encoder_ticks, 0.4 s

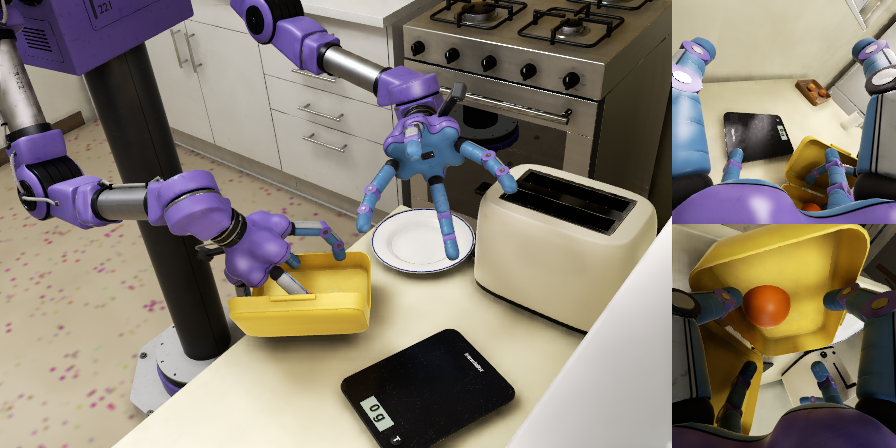R joints 20 15 87 74 -104 -22, 670 -252 74, 33 44 -83, 43 71 55, 130, tips 0 -78 179, 74 1 179, 0 72 178, -72 0 179. L joints 56 -16 28 87 -50 90, 874 -173 250, 53 -84 -15, -13 -26 96, 195, tips 0 110 179, 110 0 179, 0 -110 179, -110 0 179. Camera 1239 -896 832, -49 64 -60, 84 54 -11
2273,2222,3042,2896,859,1792,130,0,-78,179,74,1,179,0,72,178,-72,0,179,2681,1862,2362,3038,1477,3071,195,0,110,179,110,0,179,0,-110,179,-110,0,179

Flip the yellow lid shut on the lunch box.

2249,2163,3087,2724,868,1690,111,0,-67,178,64,0,178,0,62,177,-62,0,178,2682,1862,2362,3038,1477,3071,195,0,110,179,110,0,179,0,-110,179,-110,0,179
